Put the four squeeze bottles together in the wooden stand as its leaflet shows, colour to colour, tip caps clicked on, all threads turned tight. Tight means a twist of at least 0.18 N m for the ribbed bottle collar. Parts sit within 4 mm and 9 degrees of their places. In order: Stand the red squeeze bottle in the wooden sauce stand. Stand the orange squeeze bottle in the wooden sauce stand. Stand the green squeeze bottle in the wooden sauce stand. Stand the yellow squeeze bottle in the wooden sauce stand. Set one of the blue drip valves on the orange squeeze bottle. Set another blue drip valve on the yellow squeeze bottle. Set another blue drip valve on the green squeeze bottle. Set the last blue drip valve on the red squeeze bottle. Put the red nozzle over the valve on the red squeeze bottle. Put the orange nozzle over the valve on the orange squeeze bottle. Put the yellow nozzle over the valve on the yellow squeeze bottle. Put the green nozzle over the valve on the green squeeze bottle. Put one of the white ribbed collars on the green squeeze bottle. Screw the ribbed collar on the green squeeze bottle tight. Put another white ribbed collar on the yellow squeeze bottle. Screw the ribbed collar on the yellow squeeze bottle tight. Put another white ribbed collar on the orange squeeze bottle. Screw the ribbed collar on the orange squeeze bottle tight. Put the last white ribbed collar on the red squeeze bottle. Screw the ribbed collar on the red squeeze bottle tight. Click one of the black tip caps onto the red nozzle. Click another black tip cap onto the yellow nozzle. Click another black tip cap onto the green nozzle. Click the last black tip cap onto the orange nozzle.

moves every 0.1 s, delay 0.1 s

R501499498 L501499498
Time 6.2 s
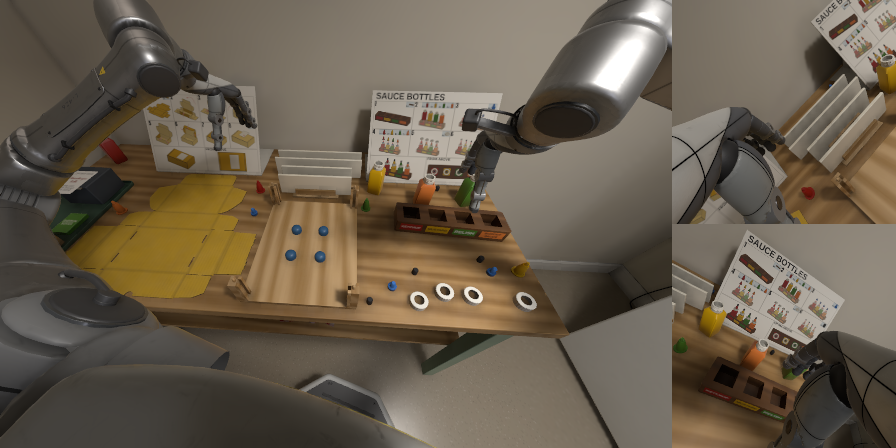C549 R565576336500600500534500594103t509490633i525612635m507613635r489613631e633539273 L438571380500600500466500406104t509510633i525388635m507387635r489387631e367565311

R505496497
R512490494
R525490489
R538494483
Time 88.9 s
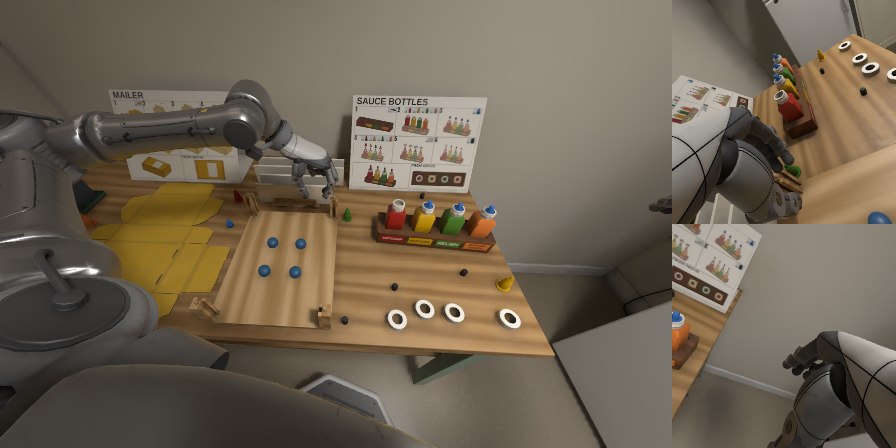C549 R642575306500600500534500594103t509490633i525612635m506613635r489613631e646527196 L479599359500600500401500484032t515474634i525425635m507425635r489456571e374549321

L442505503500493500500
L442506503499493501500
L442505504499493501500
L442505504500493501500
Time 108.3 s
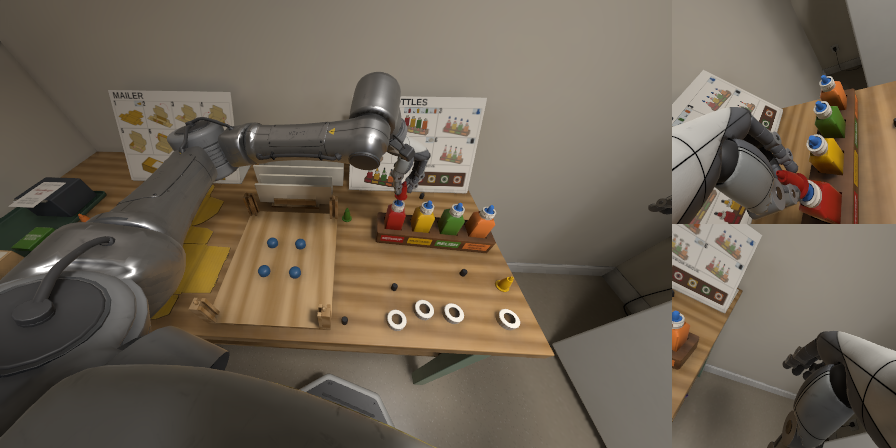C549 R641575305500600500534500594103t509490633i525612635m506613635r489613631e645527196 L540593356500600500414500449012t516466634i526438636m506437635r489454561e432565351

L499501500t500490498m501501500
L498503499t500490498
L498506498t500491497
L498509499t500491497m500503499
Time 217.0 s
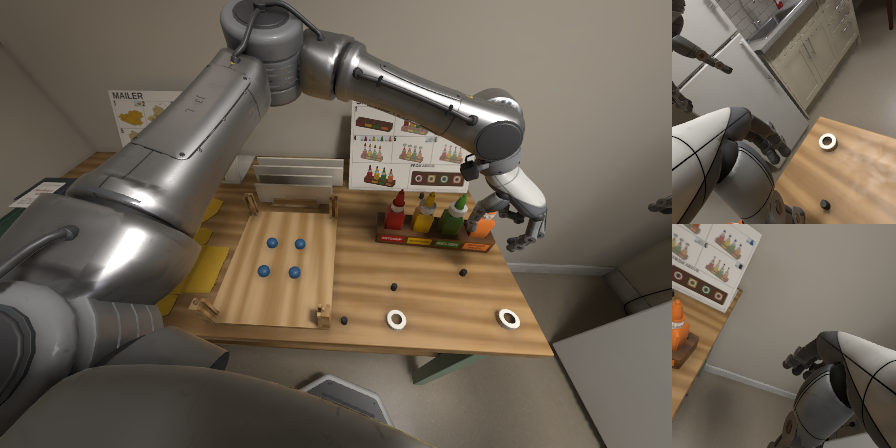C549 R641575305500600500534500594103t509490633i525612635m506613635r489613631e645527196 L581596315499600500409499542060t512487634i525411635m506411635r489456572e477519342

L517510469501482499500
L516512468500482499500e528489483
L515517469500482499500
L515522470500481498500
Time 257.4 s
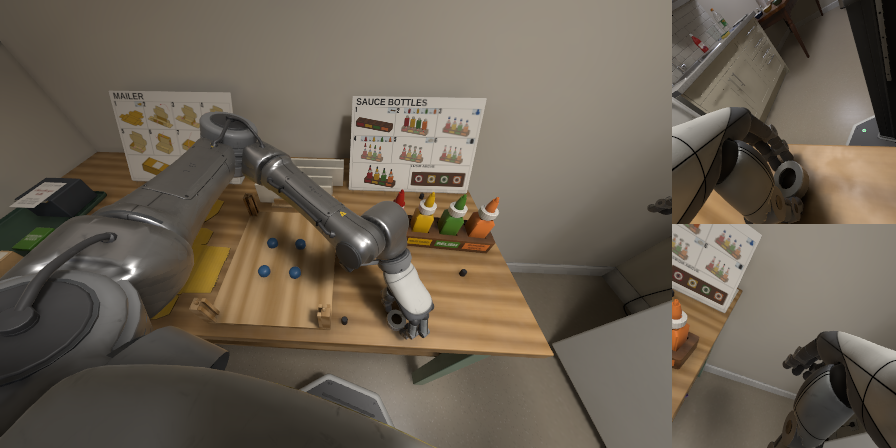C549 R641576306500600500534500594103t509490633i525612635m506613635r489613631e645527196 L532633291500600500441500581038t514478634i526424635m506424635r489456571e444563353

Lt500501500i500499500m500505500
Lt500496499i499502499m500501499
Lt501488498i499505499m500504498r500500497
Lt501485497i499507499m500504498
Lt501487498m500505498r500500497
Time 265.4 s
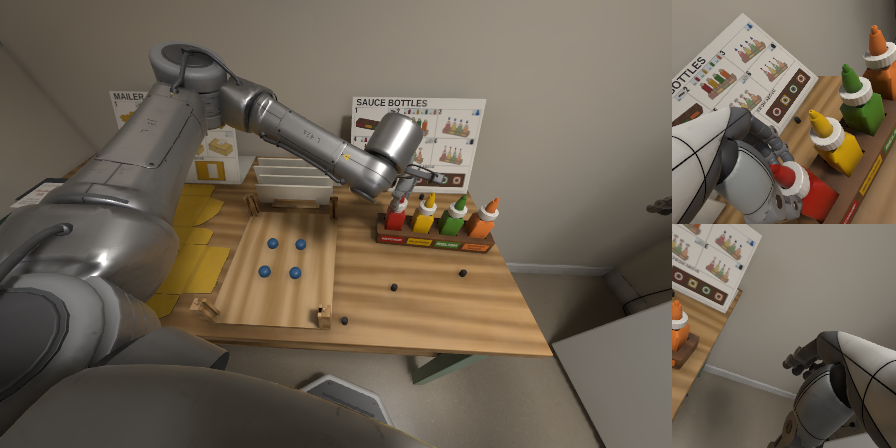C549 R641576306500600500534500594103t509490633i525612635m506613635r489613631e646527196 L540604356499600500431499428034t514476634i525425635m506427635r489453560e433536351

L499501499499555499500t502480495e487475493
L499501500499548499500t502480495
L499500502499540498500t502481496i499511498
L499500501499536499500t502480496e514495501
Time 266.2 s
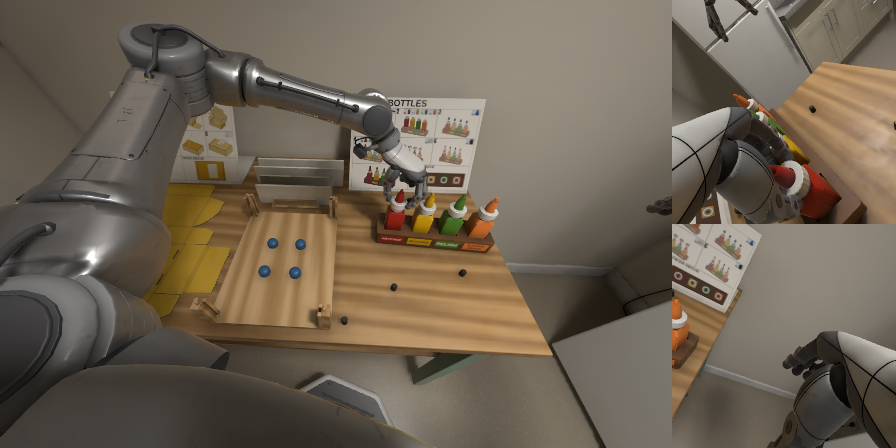C549 R641576306500600500534500594103t509490633i525612635m506613635r489613631e646527196 L540604357500600501412499547033t514476634i526425635m506427635r489453560e438536352

L500501498499555500500t502481495
L500501498499556501500t502481495e558520500
L500501498500553501500t502481495
L500500499500547501500t502481496
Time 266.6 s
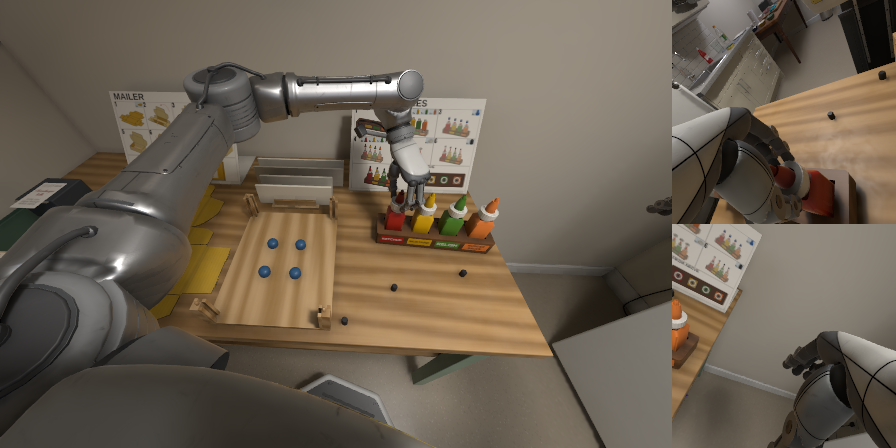C549 R641576306500600500534500594103t509490633i525612635m506613635r489613631e645527196 L540604356501600500470500596034t514476634i526425635m506426635r489453560e457545352

L499500499500538502500t502481495e543503492
L499500499500529502500t502481495
L499500499501519501500t501481495
Lt501481496
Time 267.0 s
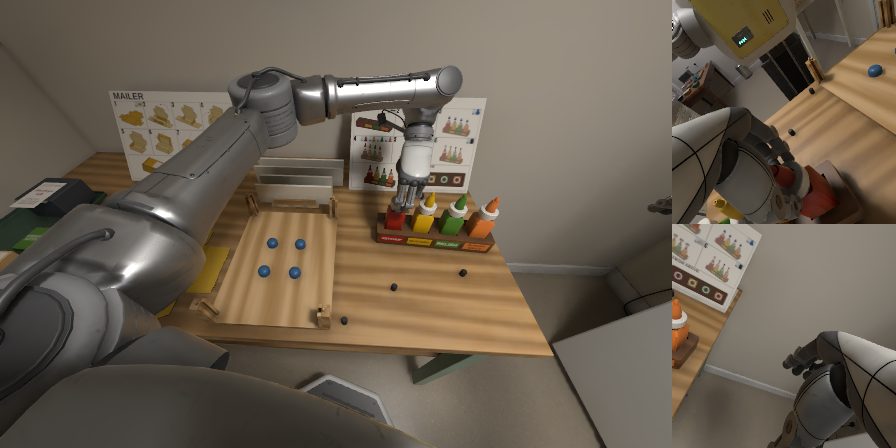C549 R641576306500600500534500594103t509490633i525612635m506613635r489613631e645527196 L540604356500600499522501598034t514476634i526425635m506426635r489453560e469545350

Lt501481496
Lt501481496
L499500500500501500500t501481495
Lt501481495
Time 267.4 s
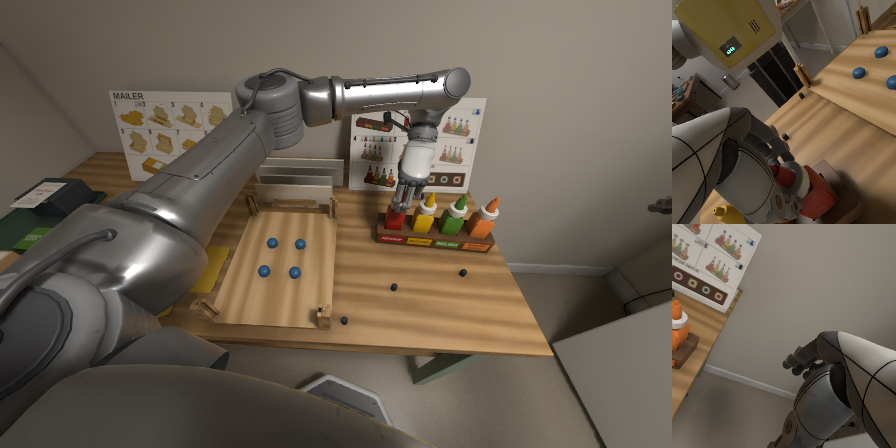C549 R641576306500600500534500594103t509490633i525612635m506613635r489613631e645527196 L540604356500600500523500597034t514476634i526425635m506426635r489453560e470545350

Lt501481495
Lt501481495
L499500499500499500500t501489498i499506499m500505499
L499500499500498500500t500499500i500501500m500501500
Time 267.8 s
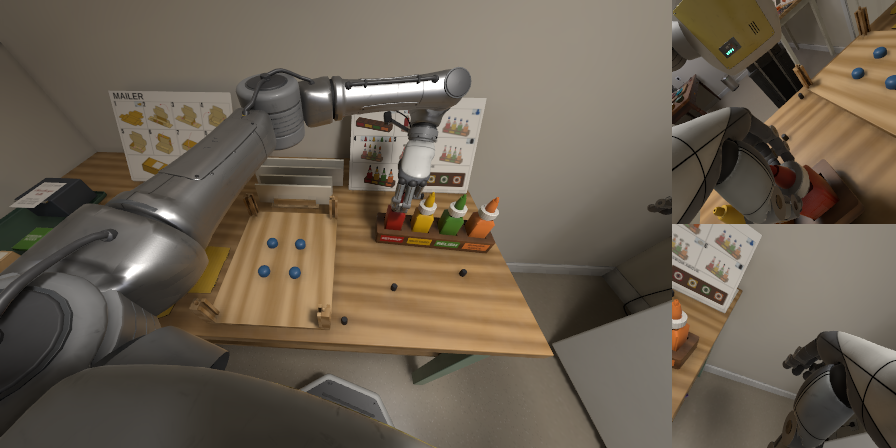C549 R641576306500600500534500594103t509490633i525612635m506613635r489613631e645527196 L540604356500600499524501597034t514476634i526425635m506426635r489453560e470546350

L499501499501497500500t500501500i500499500m500499500
hold
L498500500500492500500t500501500i500499500m500499500
L498499500500479499500i500499500m500499500
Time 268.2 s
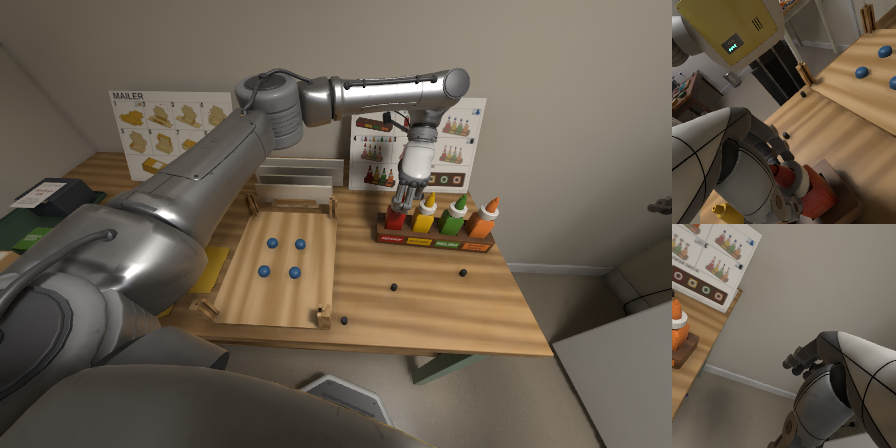C549 R641576305500600500534500594103t509490633i525612635m506613635r489613631e645527196 L540604356499600500518500598038t514478634i526423636m506425635r489453560e468546350

L498499500500464499500t499503500i500497500m500496500e468496506
L498499500500453500500i500497500m500497500
L497498500500447500500t500501500
L497498500500445499500i499499500m500498500r500502504e448488502
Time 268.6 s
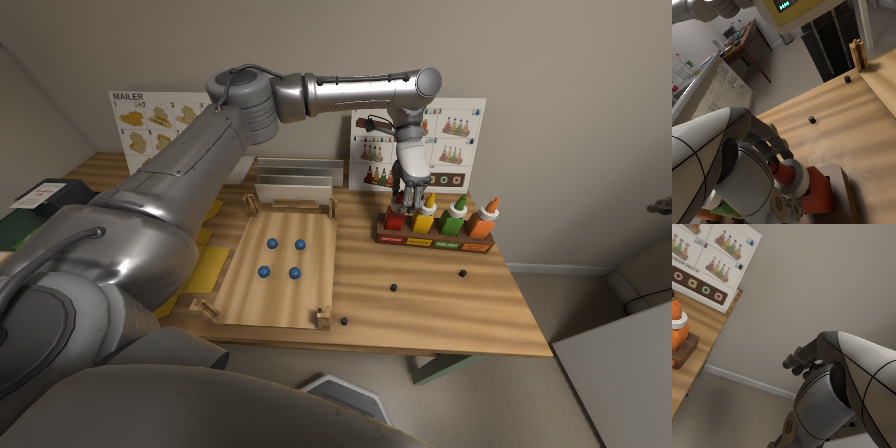C549 R641576305500600500534500594103t509490633i525612635m506613635r489613631e645527195 L540605356498600501457499590043t514480634i526420636m506421636r489453560e452544352

L498498500500445498500r500503507
L498498500500445498500m501498500r500503507e457467493
L498499499501449498500r500501506
L498498498501457498500r500500504e486455488
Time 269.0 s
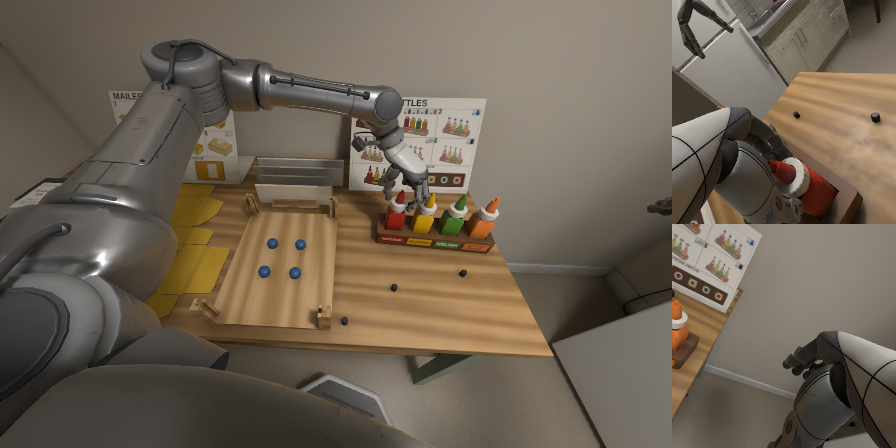C549 R641576305500600500534500594103t509490633i525612635m506613635r489613631e645527195 L540605357498600500406498535044t514479634i526419636m507419636r489456568e436531350

L499498497500464498500r500500503e497455487
L498498498500467498500e497475492
L498499497500467499500e487512502
L498500497500464499500e483540509
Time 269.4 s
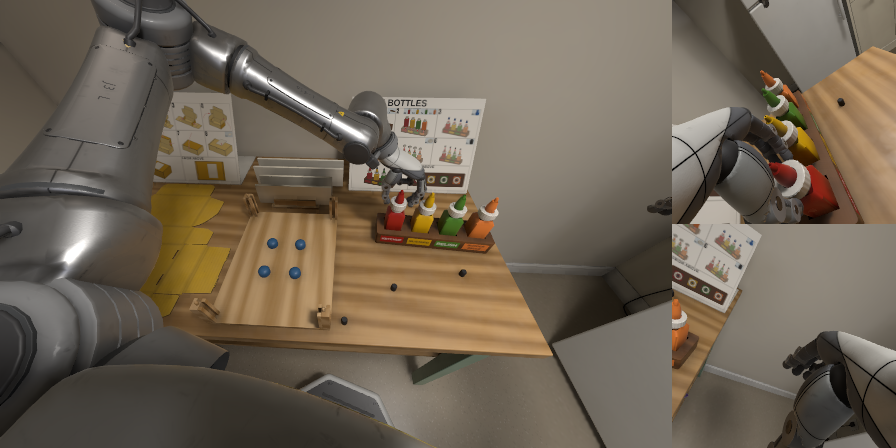C549 R641576306500600500534500594103t509490633i525612635m506613635r489613631e645527196 L539604356498600499401498486044t514479634i525419636m507419636r489456571e432522348

L498500500501460499500
L498499500501454499500
L500498498501449499500
L501498498502446500500
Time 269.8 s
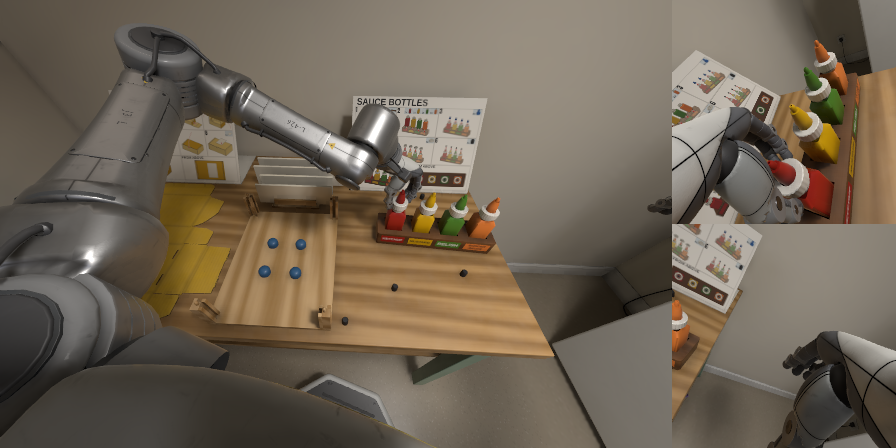C549 R642576305500600500534500594103t509490633i525612635m506613635r489613631e646527195 L540604356501600498437499423044t514479634i525419636m507419636r489456571e434533350

L501499499502446500500e548502504
L500499499501452500500
L499498499501459501500e544495498
L498499498501469502500e537491496
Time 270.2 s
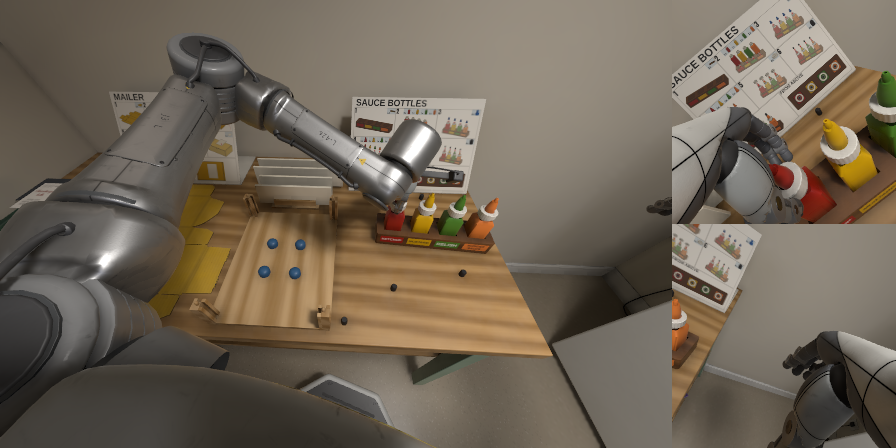C549 R641576306500600500534500594103t509490633i525612635m506613635r489613631e645527196 L540605356502600499491499400044t514479634i525419636m507419636r489456571e451534351

L499498499501479502500
L499498499501489501500
hold
hold
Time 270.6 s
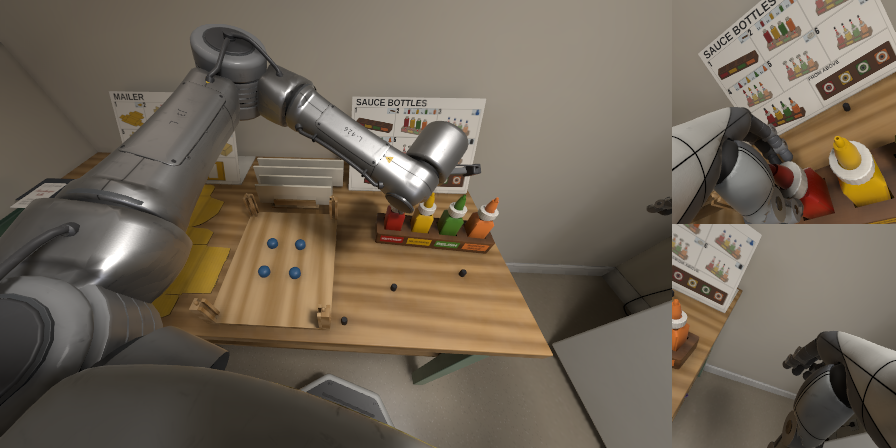C549 R641576306500600500534500594103t509490633i525612635m506613635r489613631e645527196 L540604356501600500511500401044t514479634i525420636m507419636r489456571e457532350

hold
L499499499500502500500t500498500i500503500m500503500
L499499499500503500500t501495500i500506500m500506500
hold
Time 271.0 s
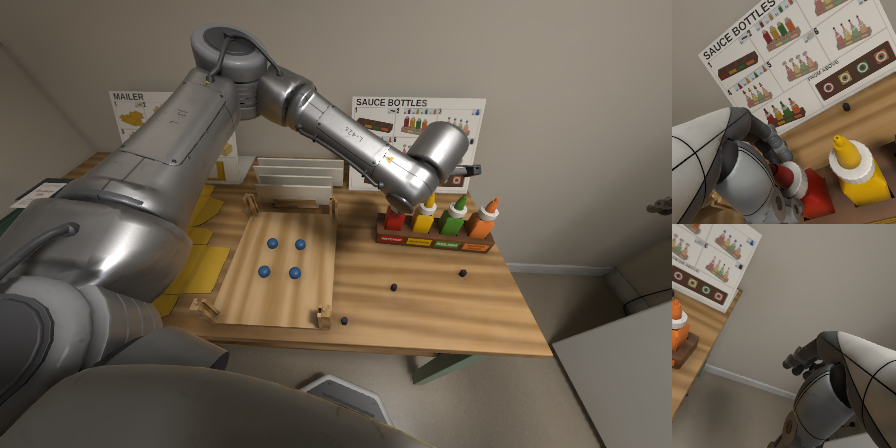C549 R641576306500600500534500594103t509490633i525612635m506613635r489613631e645527196 L540604356500600500508500400039t514478634i525422636m507422636r489456571e457532350

L498499500500501500500t501496500i500506500m500506500
Li500502499m500502499
L499499499500503500500t501489498i499505499m500505498r500500498
L499500499500515500500t502480496i499508498m499508497r500500497e488499501
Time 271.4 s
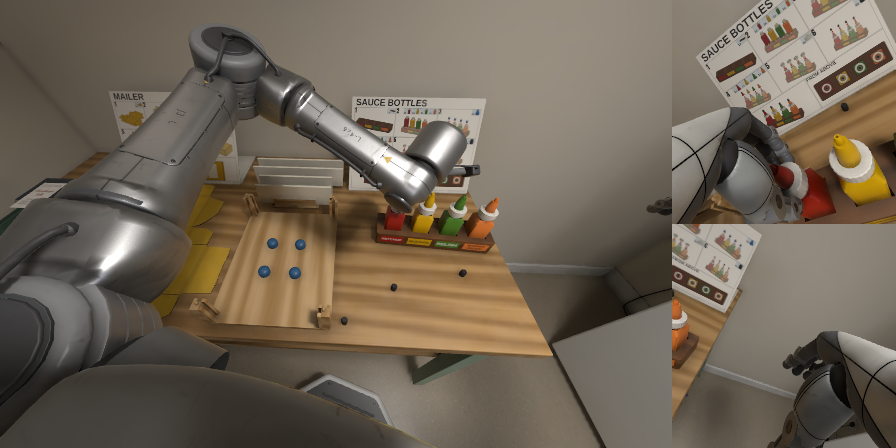C549 R641576306500600500534500594103t509490633i525612635m506613635r489613631e645527196 L540604356500600500506500400036t514477634i526425635m507425635r489456571e456532350

L498499499500530500500t502479495i499509498m499509497r500500497
L498499500500543499500t502479495i499511498m500510497r500500497
L498500500500551499500t502479495r500500497e453503500
L498500500499555499500t501479495i499511497m500510497r500500497
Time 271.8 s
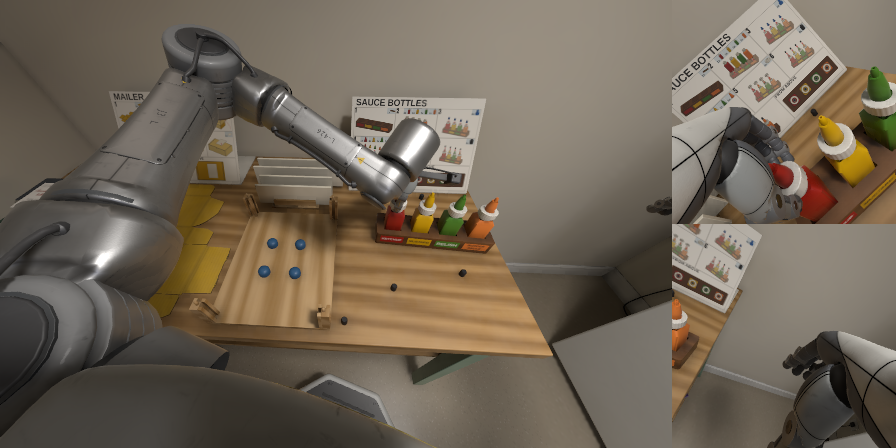C549 R641576306500600500534500594103t509490633i525612635m506613635r489613631e646527196 L540604356499600500444500417034t514476634i526426636m507425635r489456566e442532351

L498500499499555499500t501479495r500499497
L498500500499554499500t501479495r500499497e473489494
L498500499499553499500t501479495r500499497e492472492
L498500500499546499500t501479495r500499497
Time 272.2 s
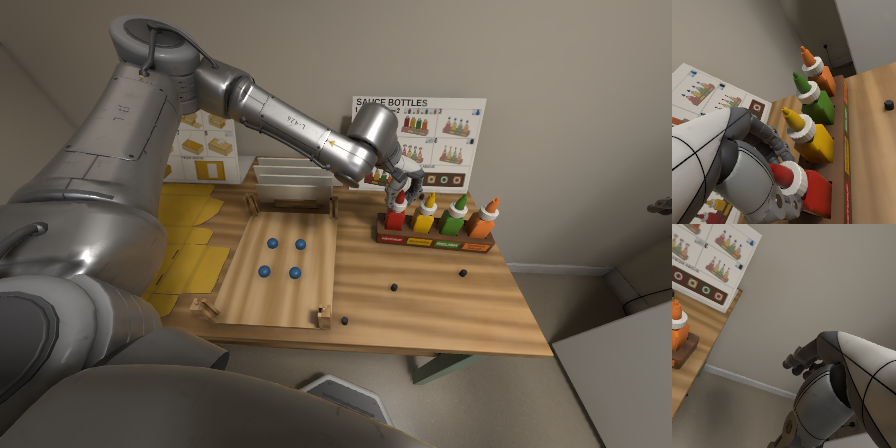C549 R641576306500600500534500594103t509490633i525612635m506613635r489613631e646527196 L540605355498600500404498471034t514476634i526426635m507425635r489455563e431526348

L498499502500537498500t501479495
L499499502500532499500t501479495r500499499e506511504
L500500501500536500500t501479495e502548513
L498500500499545500500t501479495
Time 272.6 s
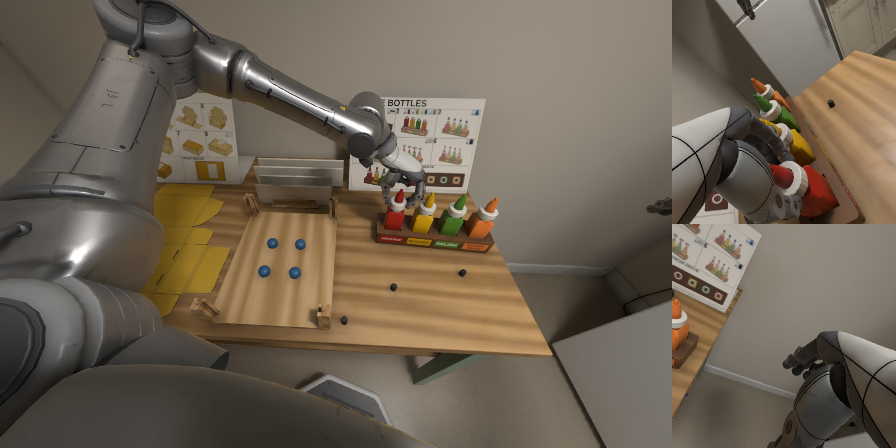C549 R641576306500600500534500594103t509490633i525612635m506613635r489613631e645527196 L540605357499600501403499522034t514476634i526426635m507426635r489454561e433529350

L498500500498551500500t501479495
L499500499498554501500t501479495
L500500498499556501500t501479495
L500500499500556501500t501479495e560516500
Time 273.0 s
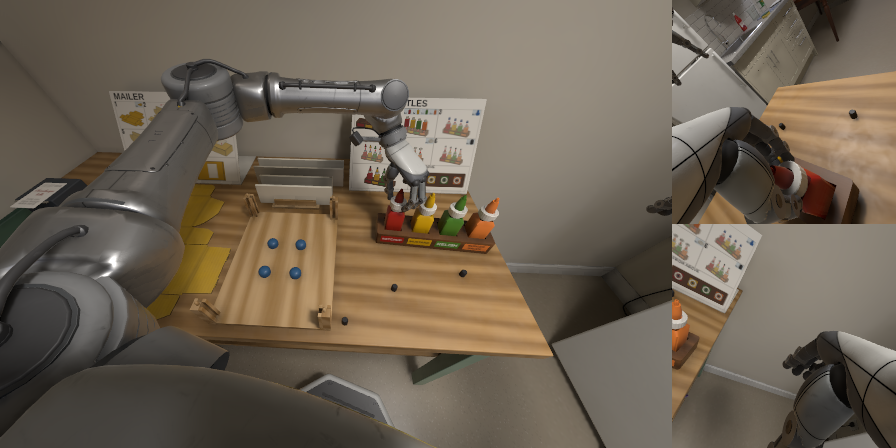C549 R641576305500600500534500594103t509490633i525612635m506613635r489613631e645527195 L540605356500600500444500583034t514476634i526426635m507425635r489454561e446545353

L499500499500553501500t501479495
L499500499500547501500t501479495e553499493
L499500499500538501500t501479495
L500499499500528502500t501479495
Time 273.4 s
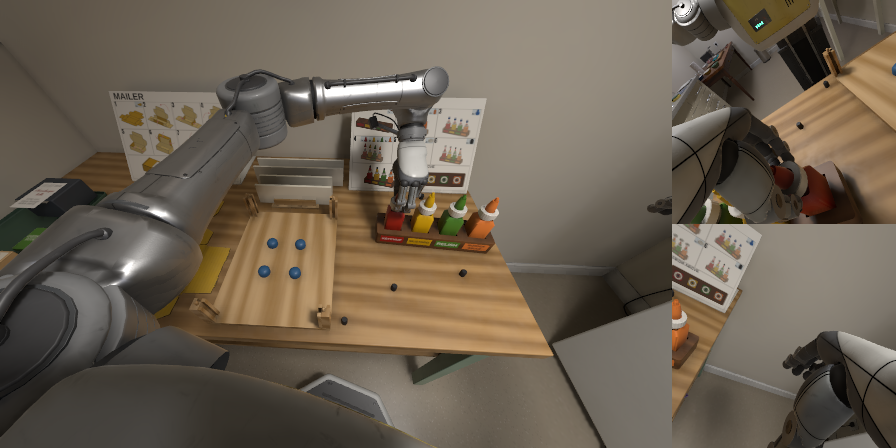C549 R641576305500600500534500594103t509490633i525612635m506613635r489613631e645527196 L539605356501600500508500600034t514476634i526426635m507425635r489454561e465546351

L499499499501518502500t501479495
L499500499501509501500t501479495
Lt501479495
Lt501479495
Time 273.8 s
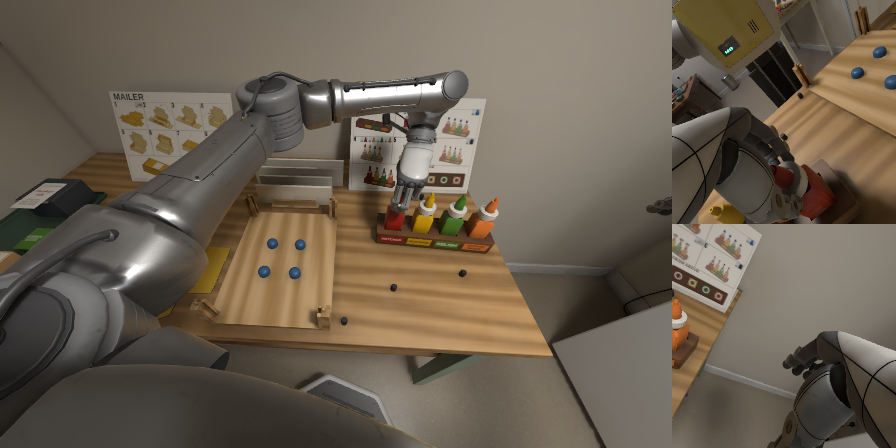C549 R641576306500600500534500594103t509490633i525612635m506613635r489613631e645527196 L540605356500600500524500597034t514476634i526426635m507425635r489454561e470547350

Lt501479495
Lt501488498i499506499m500505499
L499499500500498500500t500499500i500501500m500501500
L499499500500497500500t500501500i500499500m500499500
hold
L499500499501492500500t500500499i500499500m500499500
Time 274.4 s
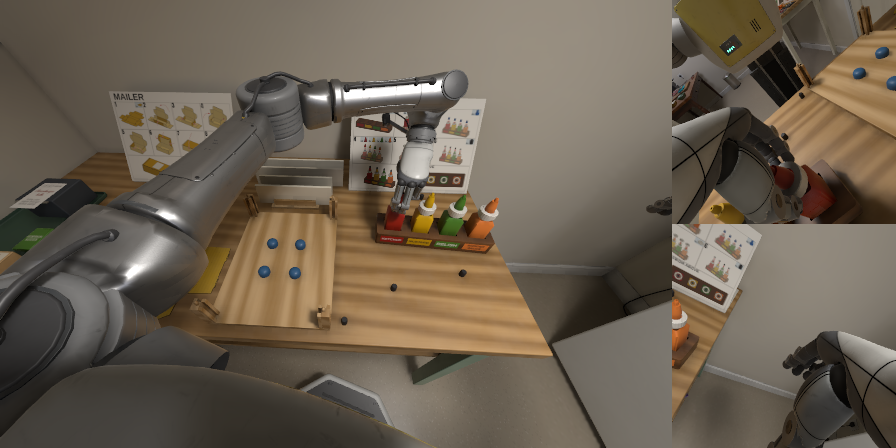C549 R641576305500600500534500594103t509490633i525612635m506613635r489613631e645527196 L540605356499600500521501598037t514478634i526424635m507424636r489454561e469547350

L499500499501479500500t500501500i500499500e484498503
L498499499500464499500t499504500i500496500m500496500
L497499500500453499500i500496500e457495507
L497499500500447499500t500502500
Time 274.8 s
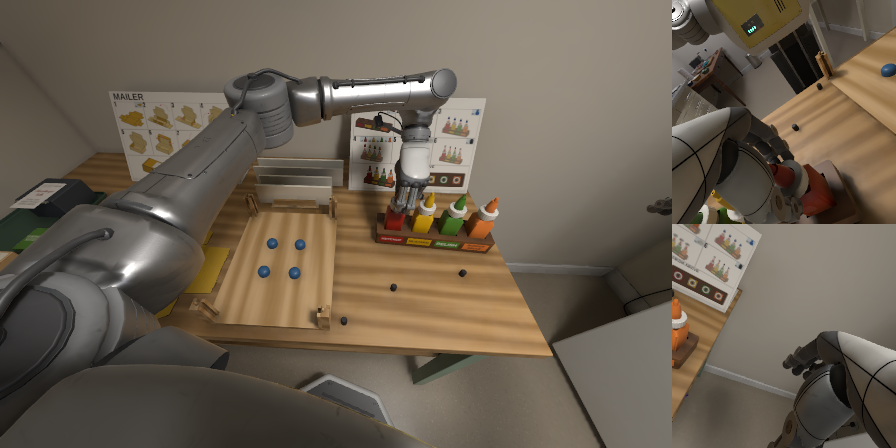C549 R641576305500600500534500594103t509490633i525612635m506613635r489613631e645527195 L540605356499600501476499597044t513481634i526420635m507420636r489454561e457545352

L497498499500445499500e449486502
L498498499500445498500i500501500m500501500
L498498499500445498500e459469494
L498499499500449498500
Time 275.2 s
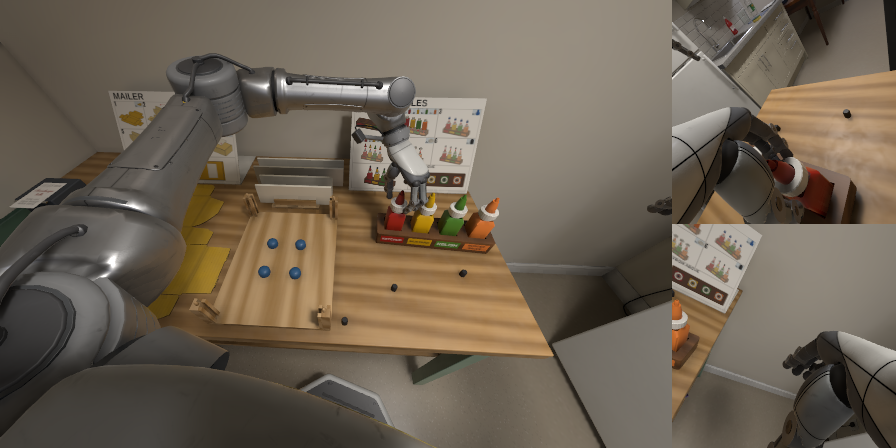C549 R641576305500600500534500594103t509490633i525612635m506613635r489613631e645527195 L540605356498600500420498560045t513481634i526419635m507420636r489454561e438536351

L499498498500457498500e486454488
L499499498501464498500
L498499498501468499500t500499500m500499500r500502505e497475492
L498499497500467499500i499500500r500501506e487513502
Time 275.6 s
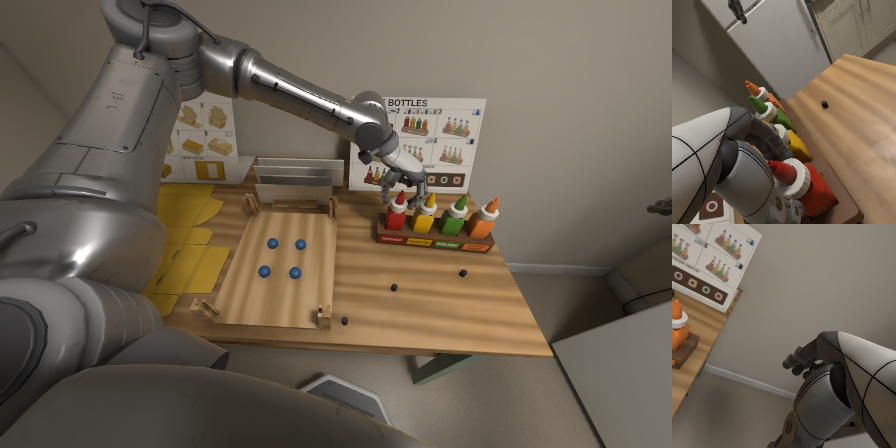C549 R641576305500600500534500594103t509490633i525612635m506613635r489613631e645527196 L540605356498600500400498504045t513481634i526420636m507420636r489454561e434519347

L498500498500464499500t500498500r500501506e483540509
L498500500501460498500r500501506
L499499500501454499500
L500499499501449499500
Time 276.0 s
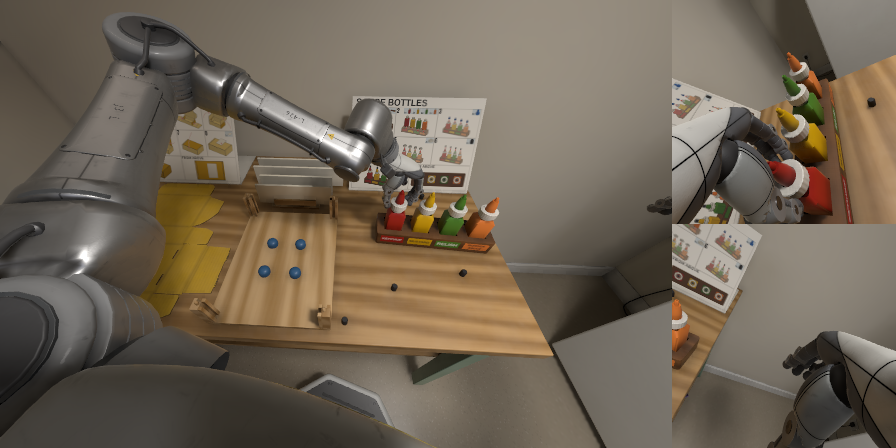C549 R641576305500600500534500594103t509490633i525612635m506613635r489613631e646527195 L540605356500600498417499444043t514479634i525420635m507420636r489456570e432532350

L501499498501445500500r500500501
L500499499502446500500e549501503
L500499499502452501500
L499498499501460501500
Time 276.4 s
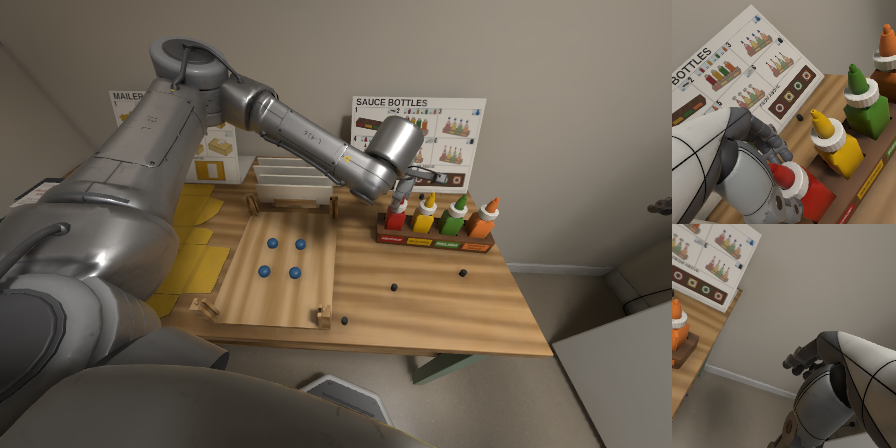C549 R641576305500600500534500594103t509490633i525612635m506613635r489613631e645527196 L540605356502600499470500405043t514479634i525420635m507420636r489456571e447534352

L499499499501469502500e535492497
L498499499501478502500
L499499499501489501500
hold
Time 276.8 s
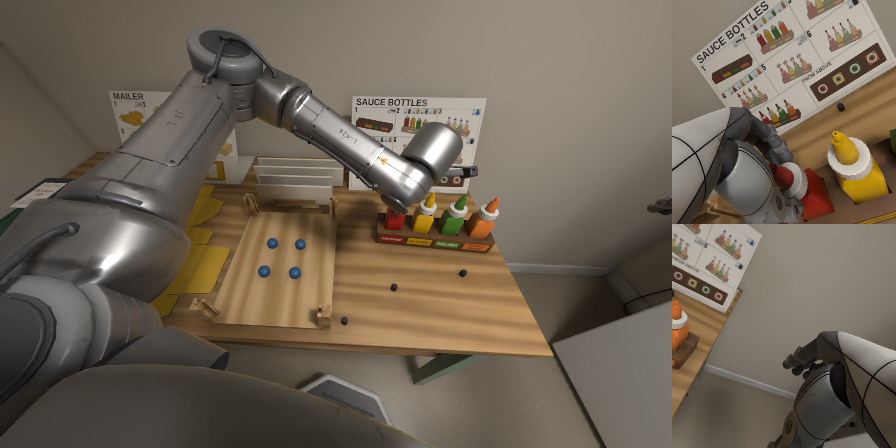C549 R641576306500600500534500594103t509490633i525612635m506613635r489613631e645527196 L540605356501600500509500400043t514479634i525420635m507420636r489456571e457533351

L498499500500500501500
L498499499
hold
hold
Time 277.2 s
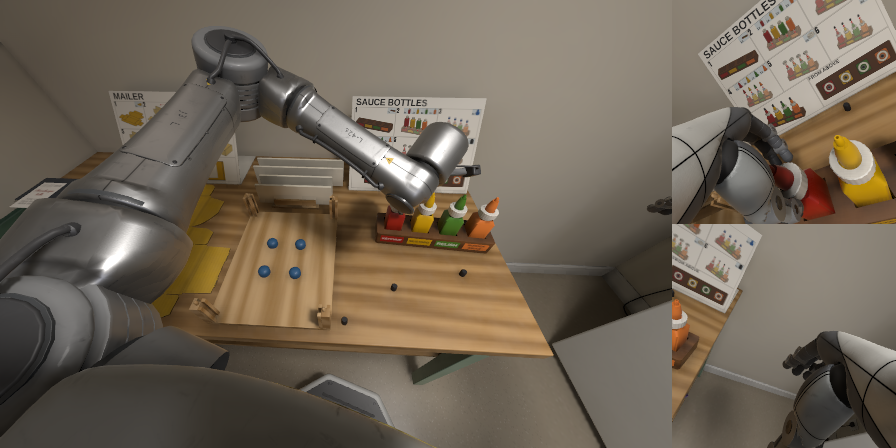C549 R641576306500600500534500594103t509490633i525612635m506613635r489613631e645527196 L540605356500600500510500401044t514479634i525420635m507420636r489456571e457532350

Lt500499500m500501500
L498499500500501500500t501496500i500504500m500505500
L498499500500503500500t501495500i500505500m500506500
Lt500499500i500505500m500506500
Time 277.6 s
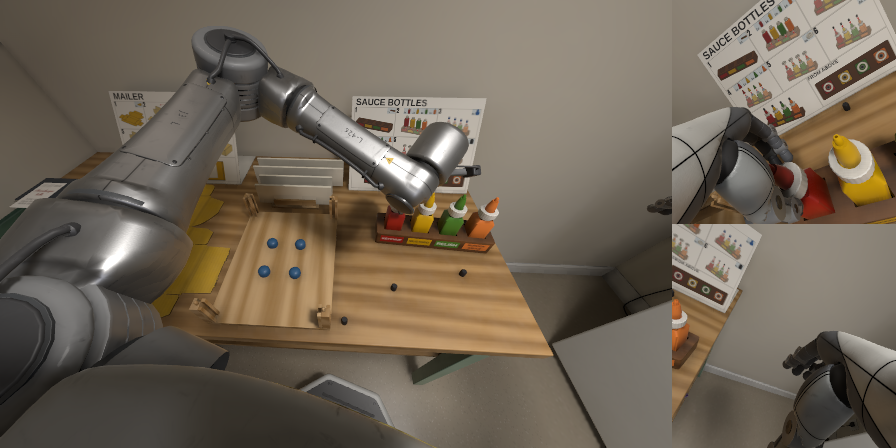C549 R641576306500600500534500594103t509490633i525612635m506613635r489613631e645527196 L540605356500600500508500400038t514477634i525423636m507423636r489456571e457532350

Lt500501500i500505500m500501500
Li500505500m500500499
L499499499500503500500i500506500
L499499499500516500500t501491499i500503499m500505499e487499501
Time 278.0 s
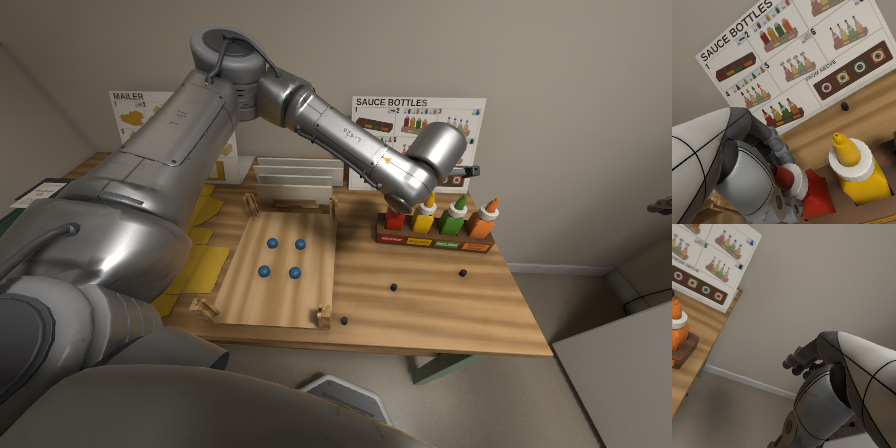C549 R641576306500600500534500594103t509490633i525612635m506613635r489613631e645527196 L540605356500600500506500400038t514480634i526427636m507424635r489456571e456532351

L499500499500530499500t502483497i499506498m500509498r500500497
L498499499500543499500t502477495i499508497m499511497e459502502
L497499500499551499500t502478495r500500497
L497500500499555499500t502478495i499510498m499511497r500500497e454501497
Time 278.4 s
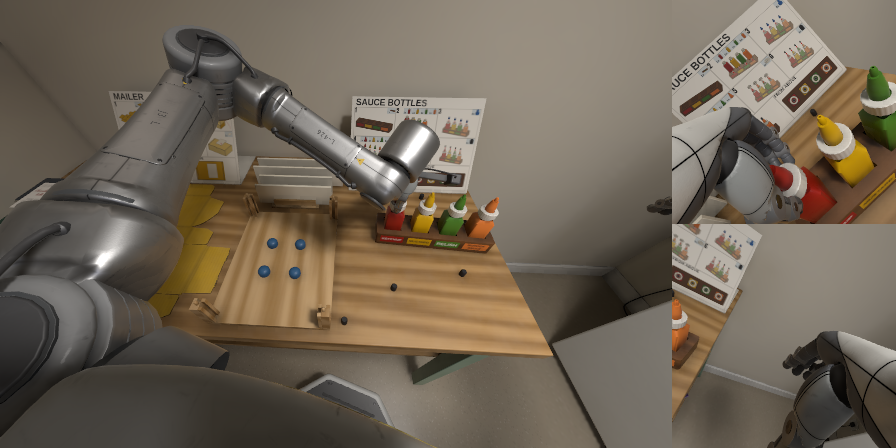C549 R641576306500600500534500594103t509490633i525612635m506613635r489613631e645527196 L540605356499600500444499417034t514477634i526428635m506426635r489456568e442533351

L498500500500555499500t502479495r500500497
L498500500500554499500t502479495r500500497
L497500500499553499500t502478495i498509497m500511496r500499497e492472492
L497500501499546499500t502478495r500499497
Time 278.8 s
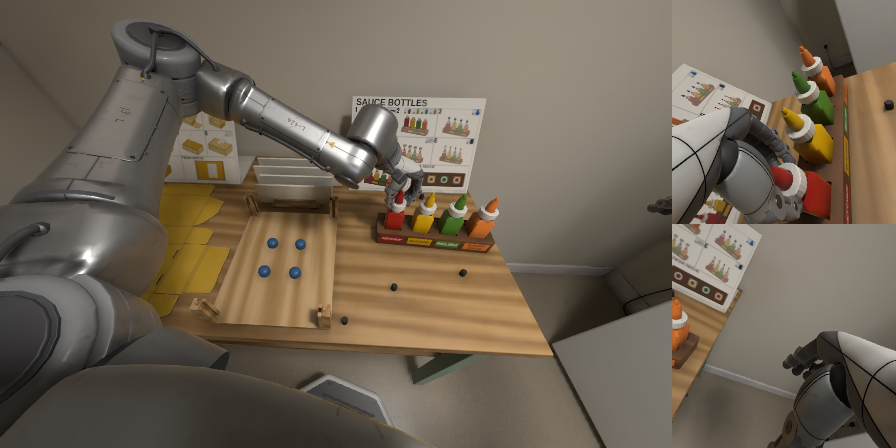C549 R641576306500600500534500594103t509490633i525612635m506613635r489613631e645527196 L540605356499600500402499479034t514477634i526428635m506426635r489456564e431527349

L498499503499537499500t501479495r500499497e512477495
L499499503499532499500t501478495r500499498e507511504
L499500501500536500500t501478495e501545512
L498500500499544501500t501478495r500498499
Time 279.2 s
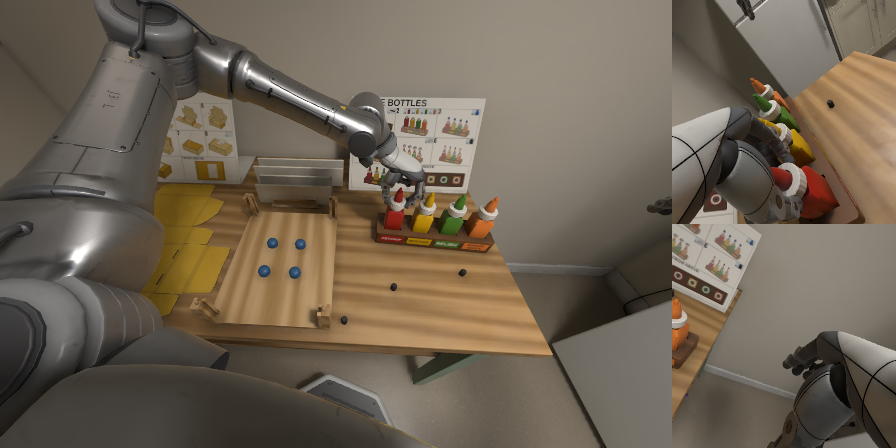C549 R641576306500600500534500594103t509490633i525612635m506613635r489613631e645527196 L540605357500600501403500522034t514477634i525428635m506426635r489455561e433529350

L498500499499551501500t501478495
L499500499499555500500t501479495
L500500499499556500500t501479495
L500500499499556501500t501479495e560519500
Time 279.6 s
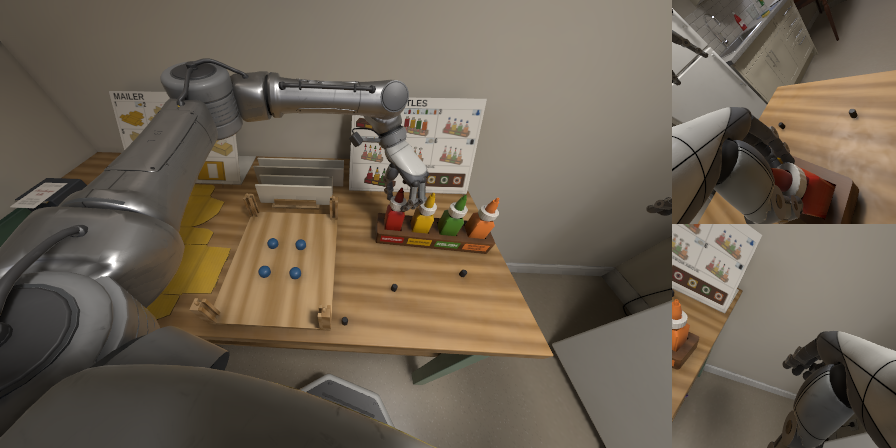C549 R641576305500600500534500594103t509490633i525612635m506613635r489613631e645527196 L540605356501600500444500583034t514477634i525428635m506426635r489453560e446545353

L500500499499553501500t501479495e559507495
L500500499500546501500t501479495e553499493
L499500499501538502500t501479495
L499500499501528502500t501479495
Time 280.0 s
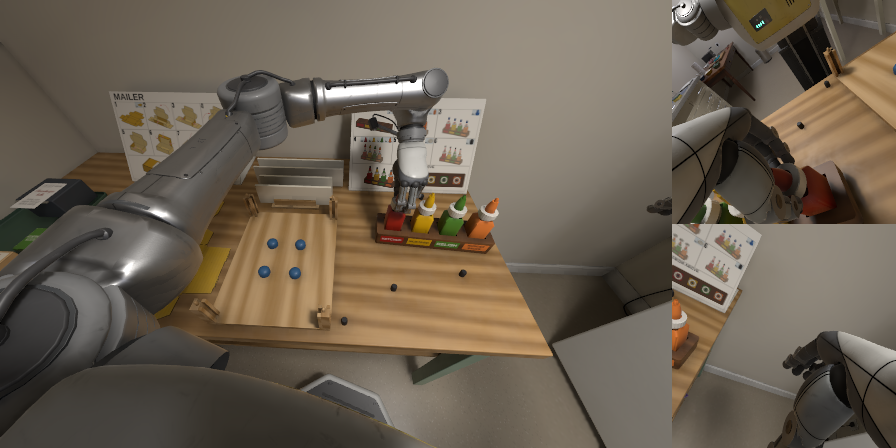C549 R641576305500600500534500594103t509490633i525612635m506613635r489613631e645527196 L540605356501600499507501600034t514477634i525428635m506426635r489453560e465547351

L499500499501518501500t501479495
L499500500501509501500t500479495
Lt500479495
Lt500479495
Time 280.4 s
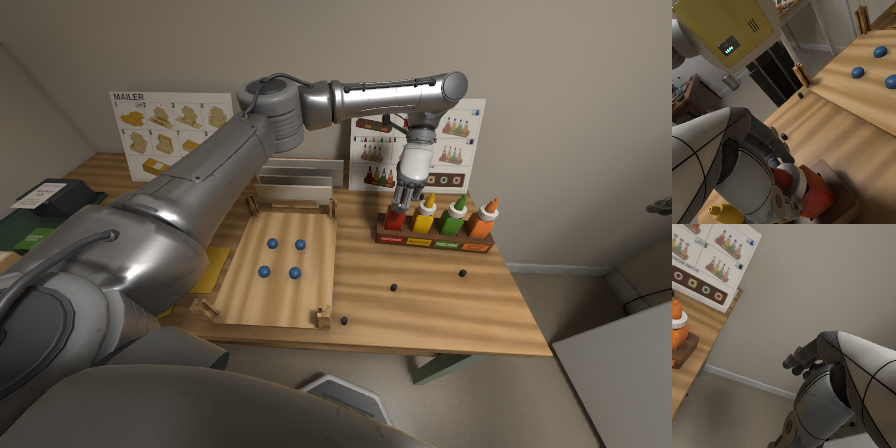C549 R641576306500600500534500594103t509490633i525612635m506613635r489613631e645527196 L540605356499600499524501597034t514477634i525428635m506426635r489453560e470547350

Lt500479495
Lt500488498i499505499m500506498
L499500499500498499500t500499500i500501500m500501500
L499500499500497499500t500501500i500499500m500499500
hold
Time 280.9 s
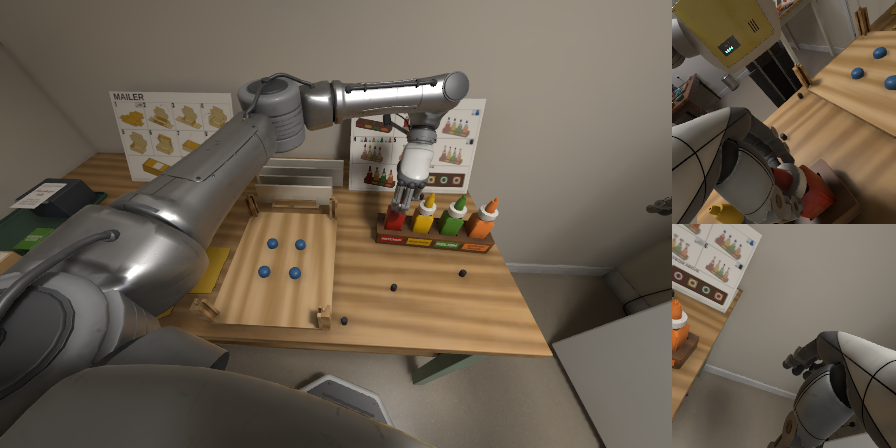C549 R641576306500600500534500594103t509490633i525612635m506613635r489613631e645527196 L540605356500600499522501598036t514478635i525427635m506425635r489453560e469547350

L498500500501492500500t500500499i500499500m500499500
L498500500501479500500t500501500i500499500m500499500e485498504
L498499499500464500500t499504500i500496500m500496500
L498499499500453499500i500495500e458495507
